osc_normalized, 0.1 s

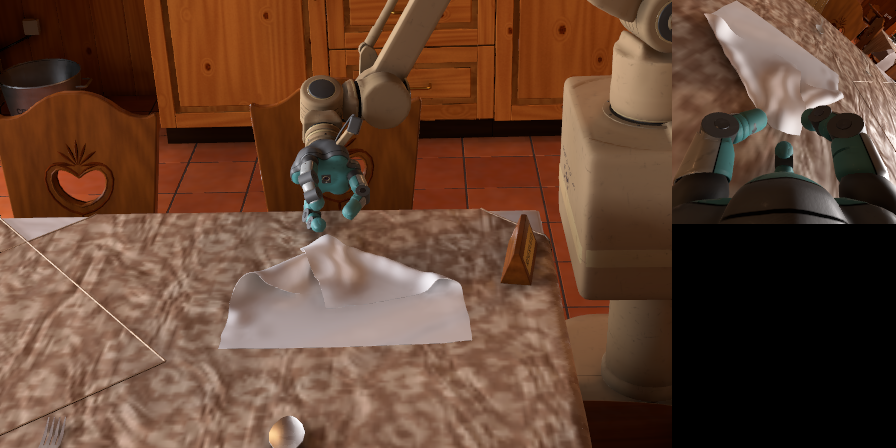R 576 346 822, -9 90 -42, 99 10 0, 42, tips 0 -31 119, 27 16 120, -27 16 119. Camera 424 1849 1603, 8 -88 -47, -100 -7 -5

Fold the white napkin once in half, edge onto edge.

[0.002, -0.003, 0.054, -0.085, 0.008, 0.001, 0.37, 0.000, 0.000, 0.000, -0.007, -0.001, 0.000, 0.000, 0.000, 0.000]
